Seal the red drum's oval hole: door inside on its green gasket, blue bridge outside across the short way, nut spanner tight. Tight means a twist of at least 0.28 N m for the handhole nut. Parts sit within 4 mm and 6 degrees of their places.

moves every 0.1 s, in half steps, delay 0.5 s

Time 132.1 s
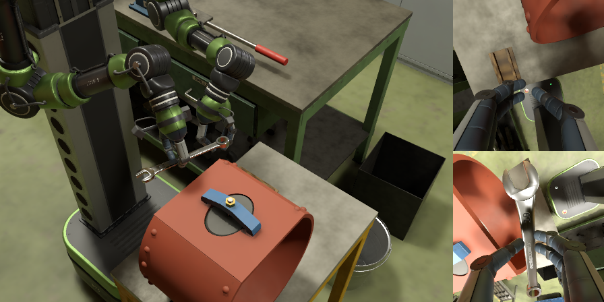C547 R474701445510599494456510589013t500485644i512516646m488516647e385686479 L494733482508598485412500453009t500514645i512487647m488487647e457685571

R610484434510512506500
R598496444509512505500
R583508453507510504500
R563514467505508504500
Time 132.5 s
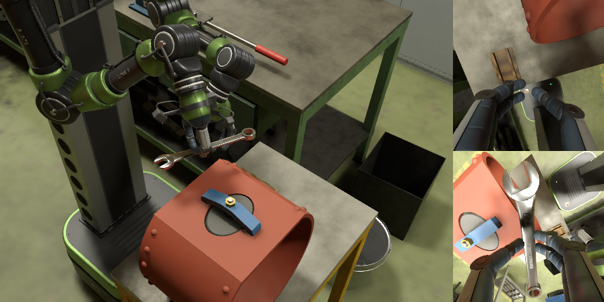C547 R490690437506600497464505593013t500485644i512516646m488516646e412684473 L494733482508598485412500453009t500514645i512487647m488487647e457685571

R544514477503506503500
R525508490
R510504495
R500500500501500498500
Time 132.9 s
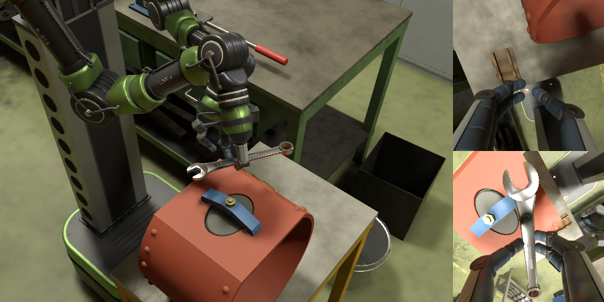C547 R508689427502600503471498596014t500485644i512516646m488515646e431677465 L494733482508598485412500453009t500514645i512487647m488487647e457685571

hold
hold
hold
R510500498
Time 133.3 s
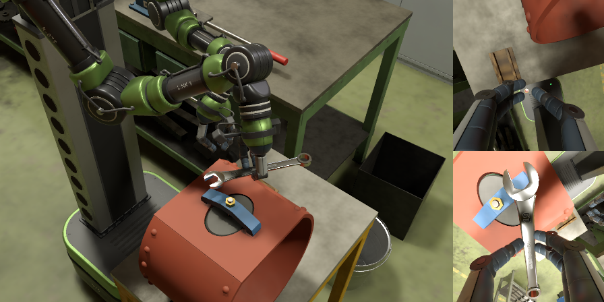C547 R514691424500600504473496596014t500485644i512516646m488515646e436674463 L494733482508598485412500453009t500514645i512487647m488487647e457685571

R524502494
R542504488499500502500
R556504484
R563506483499500502500
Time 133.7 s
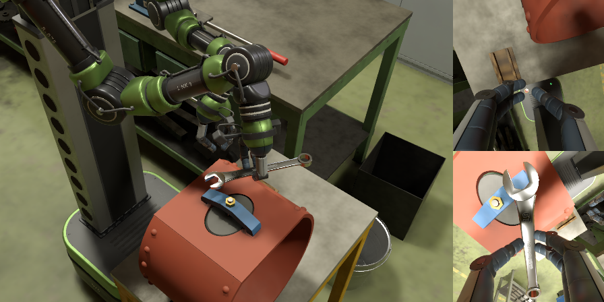C547 R514691424501600505473496596014t500485644i512516646m488515646e436674463 L494733482508598485412500453009t500514645i512487647m488487647e457685571

R563508483
R547512485
R527516487500500500500
R508520491
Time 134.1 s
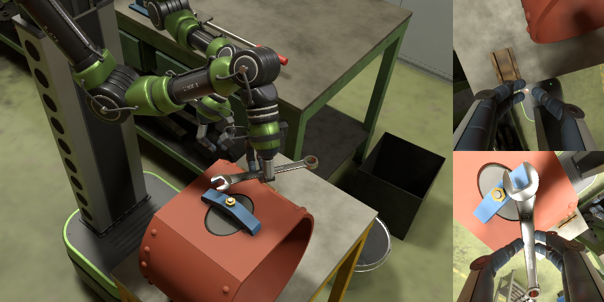C547 R519692422500600504473496596014t500485644i512516646m488515646e440671462 L494733482508598485412500453009t500514645i512487647m488487647e457685571

R494520492
R485514493
R481508492
R482500490
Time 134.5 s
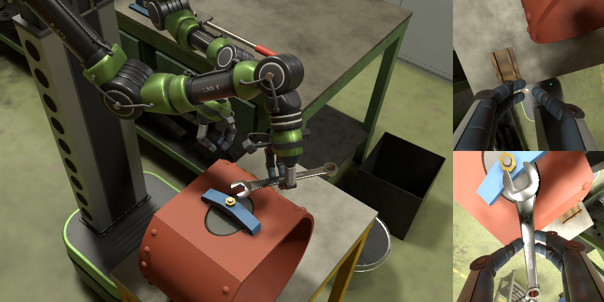C547 R528695420499600504473495596014t500485644i512516646m488515646e447666460 L494733482508598485412500453009t500514645i512487647m488487647e457685571

R481500492
R481498492
R481498492
R481496492
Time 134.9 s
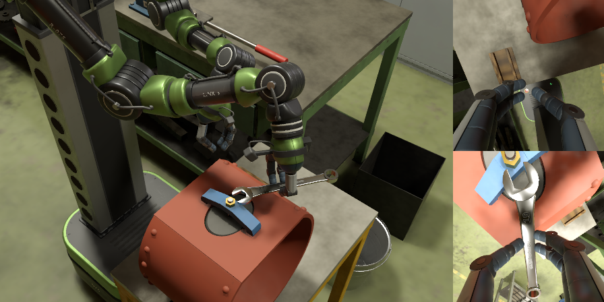C547 R527697418499600504473495596014t500485644i512516646m488515646e445667460 L494733482508598485412500453009t500514645i512487647m488487647e457685571

R479498490
hold
hold
R489498498
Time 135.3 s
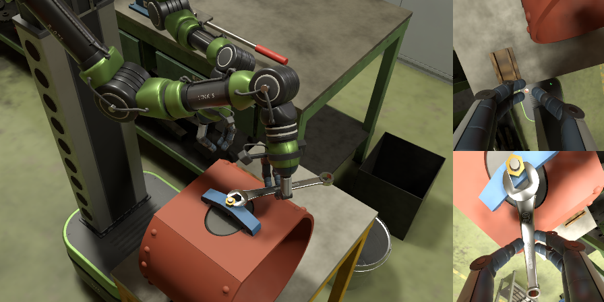C547 R525698417499600504473495596014t500485644i512516646m488515646e443668459 L494733482508598485412500453009t500514645i512487647m488487647e457685571

hold
hold
hold
R498498493500512500500
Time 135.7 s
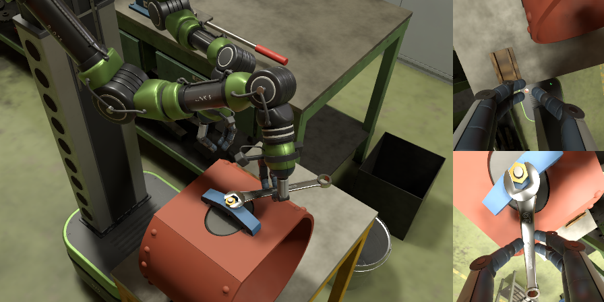C547 R523698416499600504473496596014t500485644i512516646m488515646e442669459 L494733482508598485412500453009t500514645i512487647m488487647e457685571

R500498484500522500500
R502496476500532500500
R504496474500534500500
R502496473500534500500
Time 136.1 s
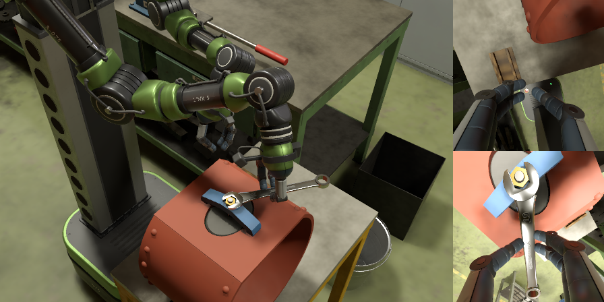C547 R523698415499600504473495596014t500485644i512516646m488515646e442669459 L494733482508598485412500453009t500514645i512487647m488487647e457685571

R501496472498534499500
R500496469498536499500
R498496469498536499500
R498496469500536500500
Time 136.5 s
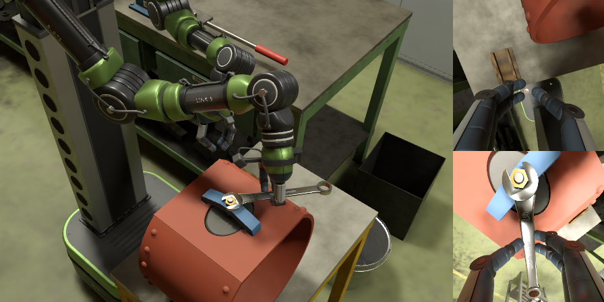C547 R523698412499600505488495599014t500485644i512516646m488515646e445667457 L494733482508598485412500453009t500514645i512487647m488487647e457685571

R496496470500536500500
R495496469498536499500
R492496469498536499500
R491496468498536499500
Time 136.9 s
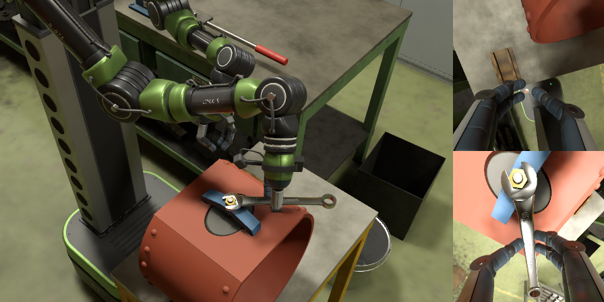C547 R524698408501600505507495600014t500485644i512516646m488516646e448664455 L494733482508598485412500453009t500514645i512487647m488487647e457685571

R491496471500534500500
R491496477500524500500
R495496485
R497496492497506500500
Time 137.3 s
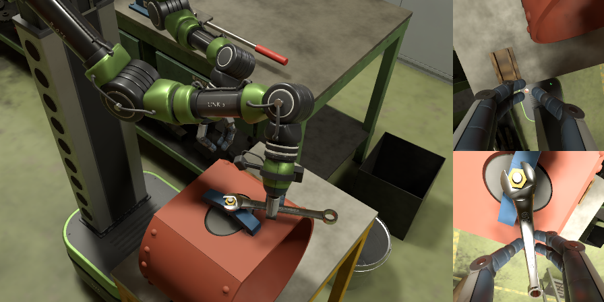C547 R523698404501600505527495596014t500485644i512516646m488516646e450661452 L494733482508598485412500453009t500514645i512487647m488487647e457685571

Rt500523489i500477489
hold
R498496493
R498496496498498499500
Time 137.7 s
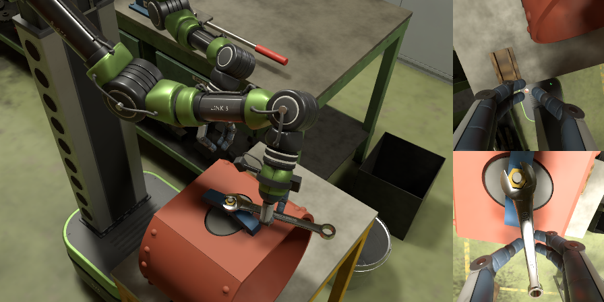C547 R522698401502600505541495591014t500485644i512516646m488516646e452659450 L494733482508598485412500453009t500514645i512487647m488487647e457685571

R500496497498496499500
R500496500498492499500
R502496504500488500500
R506496505500488500500
R509496505500490500500
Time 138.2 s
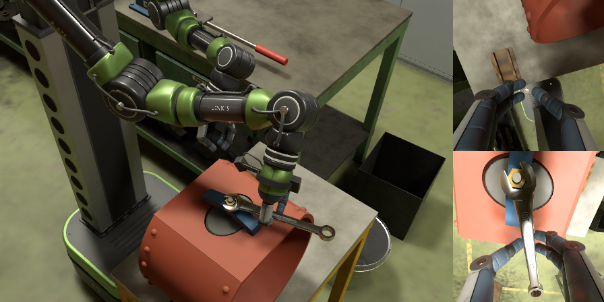C547 R522698401502600504541496591014t500485644i512516646m488516646e452659450 L494733482508598485412500453009t500514645i512487647m488487647e457685571

R516496503
R520494501498496499500
R523494501
R523496501
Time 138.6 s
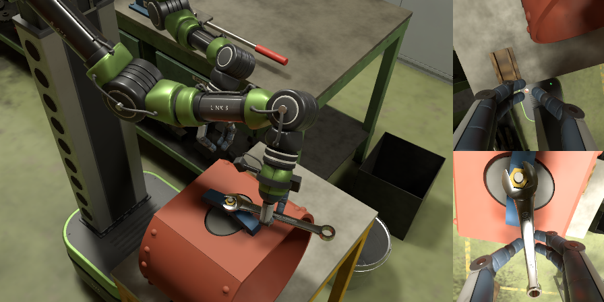C547 R522698401501600504537496593014t500485644i512516646m488516646e451660451 L494733482508598485412500453009t500514645i512487647m488487647e457685571

R521496500
R520496499
R514496499
hold
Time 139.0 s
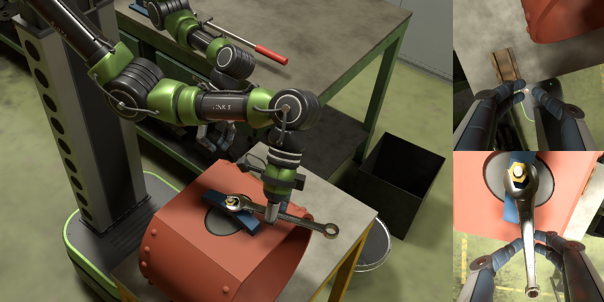C547 R524698401501600504534496594014t500485644i512516646m488515646e453659451 L494733482508598485412500453009t500514645i512487647m488487647e457685571

R502498501
hold
hold
hold
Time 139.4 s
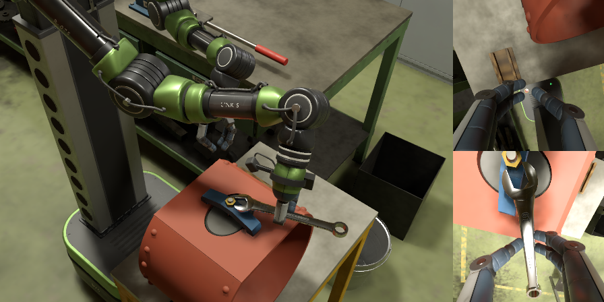C547 R529697401501600504534496594014t500485644i512516646m488515646e456655450 L494733482508598485412500453009t500514645i512487647m488487647e457685571

hold
R497496500
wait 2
R497484500
R500470500
R500452503
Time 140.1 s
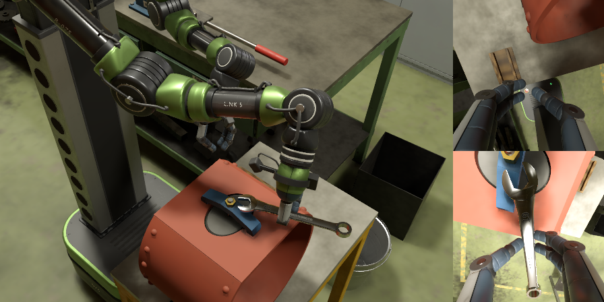C547 R530698401502600504534496594014t500485644i512516646m488515646e456655450 L494733482508598485412500453009t500514645i512487647m488487647e457685571

R496442507
R473448522498494499500
R446462538497488500500
R414482558496480499500
R393494572493476499500
R378502580493474499500
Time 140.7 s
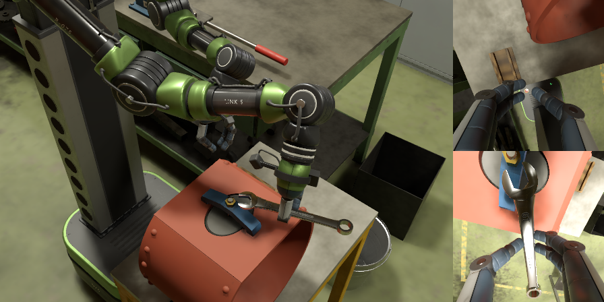C547 R530693401502600504534496594014t500485644i512516646m488515646e457654450 L494733482508598485412500453009t500514645i512487647m488487647e457685571

R374504582493474499500
R374506582493474499500
R376506583493474499500
R374506582493474499500
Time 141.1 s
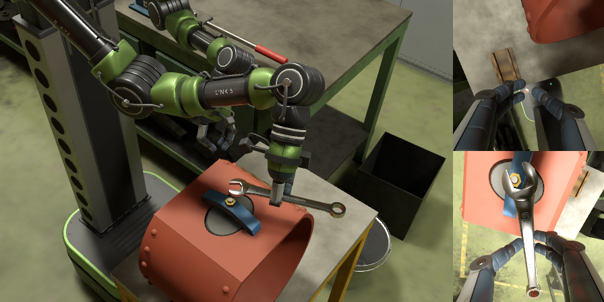C547 R521687407502600502527497596014t500485644i512516646m488515646e448664455 L494733482508598485412500453009t500514645i512487647m488487647e457685571

R374506582493474499500
R374510582493474499500
R377518582492472501500
R385540575493468502500
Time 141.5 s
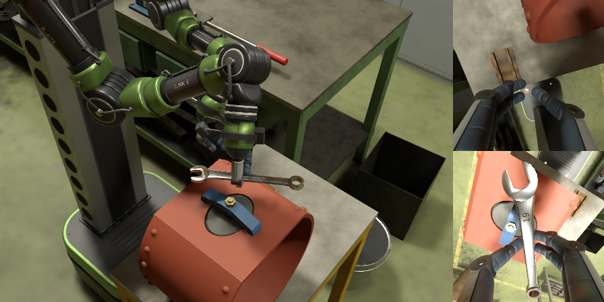C547 R501688420504600498512502599014t500485644i512516646m488515646e429678465 L494733482508598485412500453009t500514645i512487647m488487647e457685571

R394564567494466500500
R417594550500464503500
R439616534503464505500
R467632517506466505500
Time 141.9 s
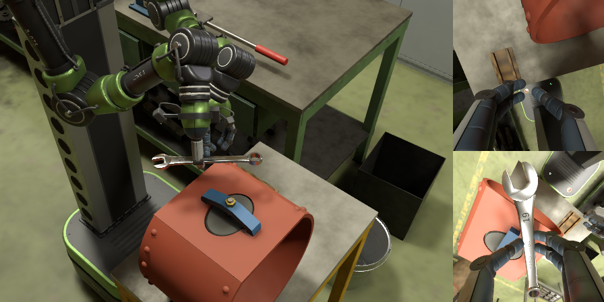C547 R481689433506600494497506600014t500485644i512516646m488515646e406685474 L494733482508598485412500453009t500514645i512487647m488487647e457685571

R485640505508470507500
R498644499506472505500
R502644494506472505500
R507644492506472505500
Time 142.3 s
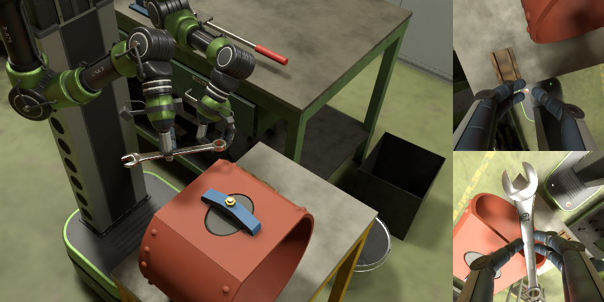C547 R465698442506599492480510598014t500485644i512516646m488515646e384686479 L494733482508598485412500453009t500514645i512487647m488487647e457685571

R505644491507472504500
R507644492507472504500
R505644491505472504500
R508638491505474504500
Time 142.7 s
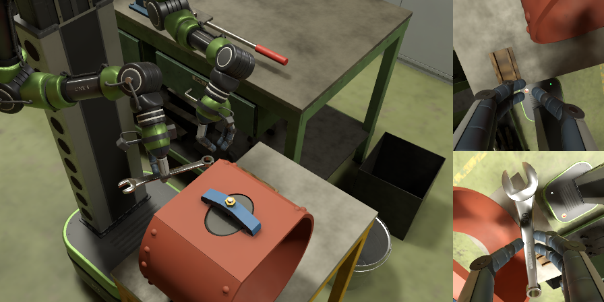C547 R462724444503600497461504592014t500485644i512516646m488515646e370683483 L494733482508598485412500453009t500514645i512487647m488487647e457685571

R509630489505476504500
R513614488503484503500
R516596485502490501500
R519578484
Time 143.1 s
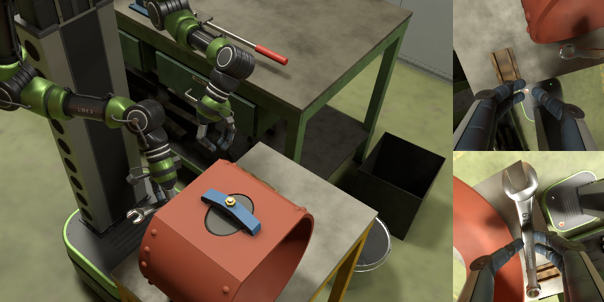C547 R462748443500600501446499584014t500485644i512516646m488515646e372684484 L494733482508598485412500453009t500514645i512487647m488487647e457685571

R516566485
R512548489
R507534495
R501524498
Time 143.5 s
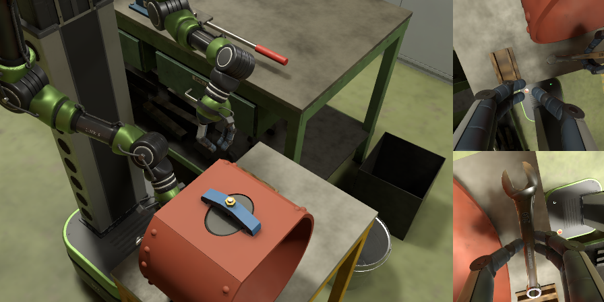C547 R464770441497600503436495577014t500485644i512516646m488515646e380685482 L494733482508598485412500453009t500514645i512487647m488487647e457685571

R500518500
R499512502
hold
hold
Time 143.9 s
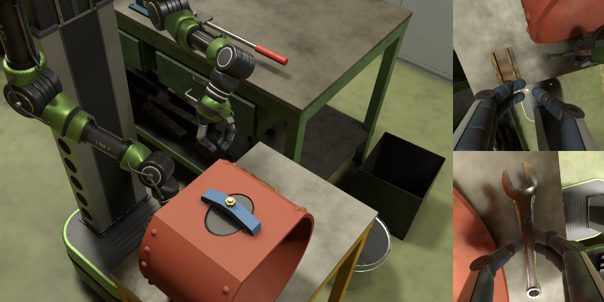C547 R467781439496600503436495576014t500485644i512516646m488515646e386686480 L494733482508598485412500453009t500514645i512487647m488487647e457685571

hold
Rt500512495i500488495m500488495
Rt500501500i500499500m500499500
Rt500498500i500501500m500501500
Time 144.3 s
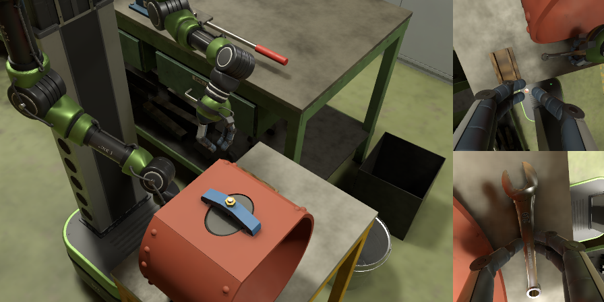C547 R467784438497600503436495576014t500485644i512516646m488515646e388686479 L494733482508598485412500453009t500514645i512487647m488487647e457685571

Rt500497500i500503500m500503500
Rt500496500i500503500m500503500
Rt500492501i500508500m500508500
Rt500490501i500507500
Rt500489501
Rt500491501
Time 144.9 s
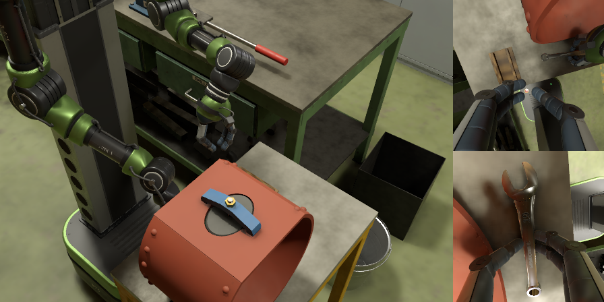C547 R467784439497600503436496576017t500483645i512518647m488517647e388686479 L494733482508598485412500453009t500514645i512487647m488487647e457685571

Rt500493500i500501500
hold
R500500500
R500492500t500498501
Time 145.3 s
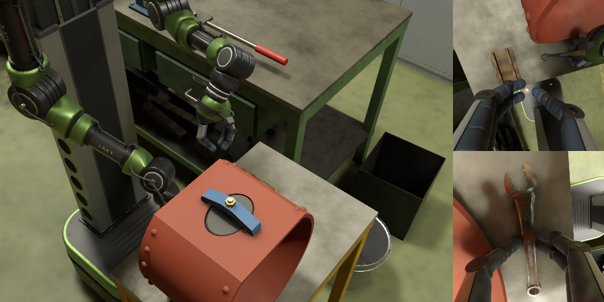C547 R467784438497600503436496576031t500476645i512524646m488524647e388686479 L494733482508598485412500453009t500514645i512487647m488487647e457685571

R499484502t500499501
R499474502t500502501
R497466503t500504500
R497460503t500504500
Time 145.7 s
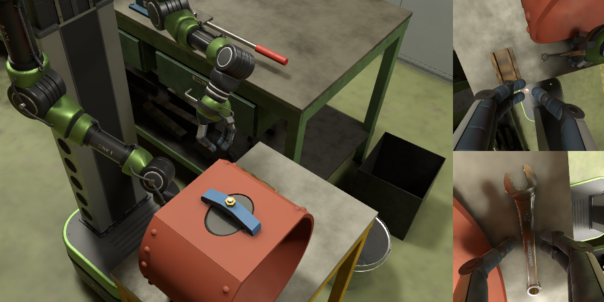C547 R467784438497600503436496576039t500469645i512525646m488526647e387686479 L494733482508598485412500453009t500514645i512487647m488487647e457685571

R495458503
R491454508
R483448514
R475438523
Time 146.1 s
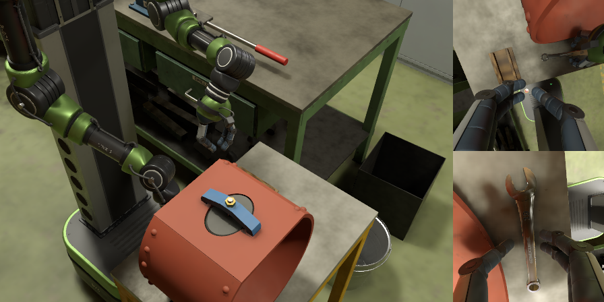C547 R467780438497600503436496576038t500470646i512526646m488526647e386686480 L494733482508598485412500453009t500514645i512487647m488487647e457685571

R464428532
R457422537
R455422540
R460432534
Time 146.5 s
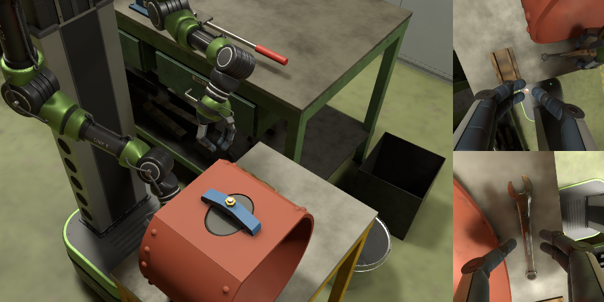C547 R466773439497600503436496576036t500472646i512526646m488526647e382685482 L494733482508598485412500453009t500514645i512487647m488487647e457685571

R469448526
R481468516
hold
R497494503
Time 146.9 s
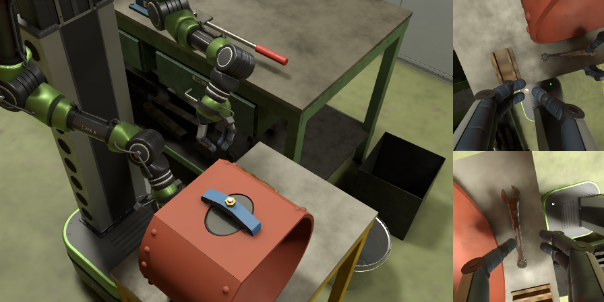C547 R459761445497600503435496576036t500472646i512526646m488526647e371683485 L494733482508598485412500453009t500514645i512487647m488487647e457685571

hold
hold
hold
hold
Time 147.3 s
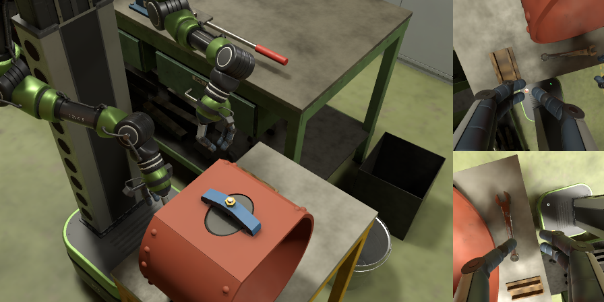C547 R456754448497600503435496576036t500472646i512526646m488526647e365682486 L494733482508598485412500453009t500514645i512487647m488487647e457685571

R500500503
hold
hold
hold
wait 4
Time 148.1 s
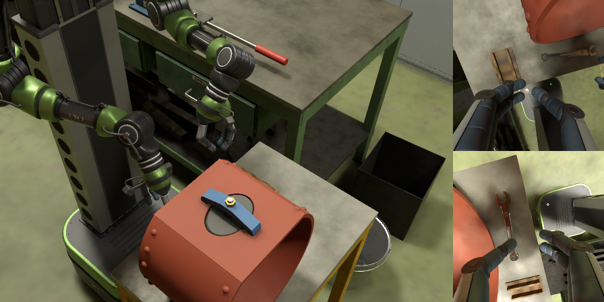C547 R456754448497600503436495576036t500472646i512526646m488526647e365682486 L494733482508598485412500453009t500514645i512487647m488487647e457685571

hold
hold
hold
hold
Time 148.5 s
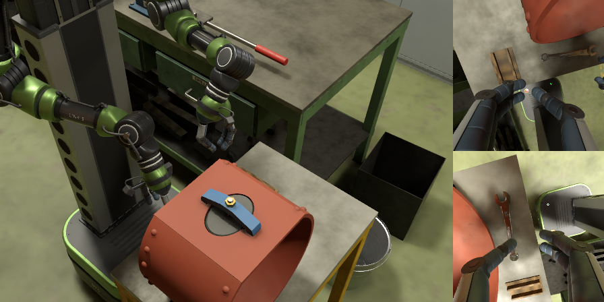C547 R456754448497600503436495576036t500472646i512526646m488526647e365682486 L494733482508598485412500453009t500514645i512487647m488487647e457685571

hold
hold
hold
hold
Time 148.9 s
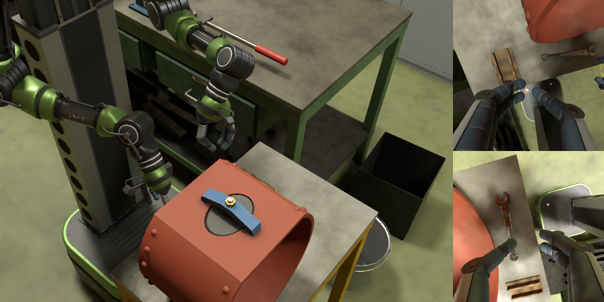C547 R456754448497600503435495576036t500472646i512526646m488526647e365682486 L494733482508598485412500453009t500514645i512487647m488487647e457685571

done
